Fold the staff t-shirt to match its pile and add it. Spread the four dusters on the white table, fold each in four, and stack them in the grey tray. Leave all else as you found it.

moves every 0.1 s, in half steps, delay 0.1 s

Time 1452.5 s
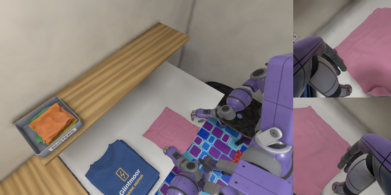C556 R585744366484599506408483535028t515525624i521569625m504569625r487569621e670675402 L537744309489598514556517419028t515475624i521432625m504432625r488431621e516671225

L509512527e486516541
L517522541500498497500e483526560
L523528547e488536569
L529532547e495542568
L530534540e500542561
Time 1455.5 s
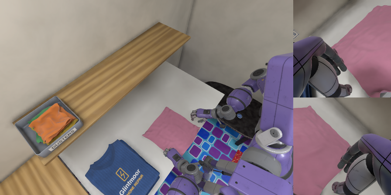C556 R585744366484599506408483535028t515525624i521569625m504569625r487569621e670675402 L537745307491599514557517420028t515475624i521432625m504432625r488431621e516671224

hold
hold
hold
R481498512499502499500 L485498517499498499500
R460496524496506496500 L469494535497496497500
R437494538493510493500 L449492554494494494500
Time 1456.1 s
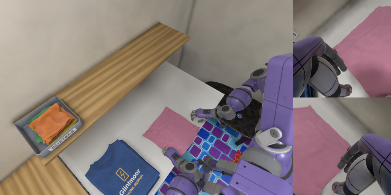C556 R584744367484599506408483535028t515525624i521569625m504569625r487569621e669675402 L535744309491599513558516420028t515475624i521432625m504432625r488431621e516670225

R422494549495512491500 L439492566493492493500e473482559
R415494553493514490500e423490515 L435494570492490491500e473480567
R415496550493514490500e422490511 L436496569492490491500e478482567
R417500549495512491500e426492507 L439500566493490493500e483488563
R417506549494512494500e429496501 L439502566494492494500e486490563
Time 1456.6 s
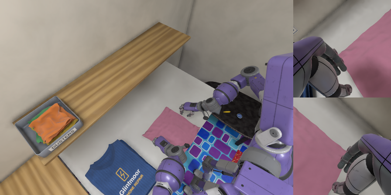C556 R565743379493600501411493546028t515525624i521569625m504569625r487569621e652674405 L520743325497600507564507424028t515475624i521432625m504432625r488431621e510666239

R420512549494512494500 L442512564496492493500e490496562
R421516548496510496500 L442516564497492494500e494500564
R430522542496510496500 L448524555497494494500
R441524537496510496500 L455524548497494494500
R457528527497506497500 L468528536497496497500
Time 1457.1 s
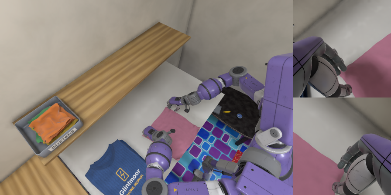C556 R545746391499600496416501554028t515525624i521569625m504569625r487569621e634674404 L506746341503600502570500428028t515475624i521432625m504432625r488431621e508665255

R468530519 L478528526
R483526511 L487526515
R491520505 L493520507
R497512503 L497512503
hold
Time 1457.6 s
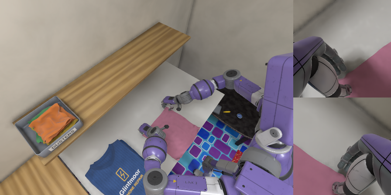C556 R538753395500600495417503556028t515525624i521569625m504569625r487569621e627677401 L500753347504600501571498430028t515475624i521432625m504432625r488431621e508669263

L500500500500500500500
hold
hold
R500504500 L499504501
R500510500 L500510503
R500512500500502500500 L501514501
